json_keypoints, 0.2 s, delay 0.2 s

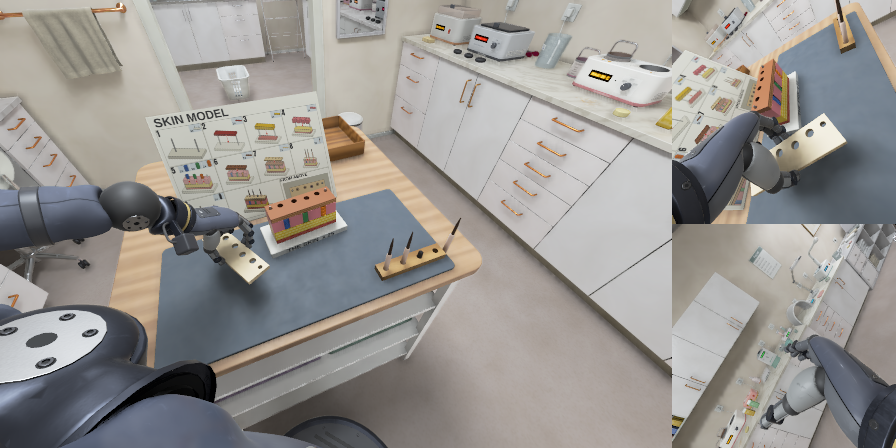R 375 -474 523, 98 -20 0, -20 -97 -11, 96, tips 15 -12 123, 21 106 124, 4 106 125, -13 107 122, -28 104 102. L 347 383 103, -1 0 -100, -96 27 1, 48, tips 15 -14 124, 23 -77 125, 6 -77 125, -10 -42 56, -22 -42 51. Base. Head 25 47. Camera 123 34 558, 62 29 -73, 42 -91 0
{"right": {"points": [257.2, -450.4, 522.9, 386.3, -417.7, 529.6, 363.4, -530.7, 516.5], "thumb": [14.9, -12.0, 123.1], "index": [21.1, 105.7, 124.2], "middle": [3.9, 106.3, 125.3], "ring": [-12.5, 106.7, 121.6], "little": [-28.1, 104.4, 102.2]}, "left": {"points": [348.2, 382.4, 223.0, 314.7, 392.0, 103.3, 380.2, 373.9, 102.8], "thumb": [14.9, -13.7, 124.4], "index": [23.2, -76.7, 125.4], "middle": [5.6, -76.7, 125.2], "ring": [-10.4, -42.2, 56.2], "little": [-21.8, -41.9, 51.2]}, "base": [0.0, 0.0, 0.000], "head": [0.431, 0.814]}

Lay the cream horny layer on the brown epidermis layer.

{"right": {"points": [257.3, -450.5, 522.9, 386.3, -417.8, 529.6, 363.5, -530.7, 516.5]}, "left": {"points": [376.7, 357.0, 250.3, 349.8, 357.0, 130.3, 403.1, 359.4, 130.2], "thumb": [17.0, -45.8, 117.0], "index": [21.8, -59.7, 122.2], "middle": [5.3, -59.9, 120.2], "ring": [-10.1, -42.1, 56.2], "little": [-21.3, -41.1, 51.4]}, "head": [0.428, 0.814]}
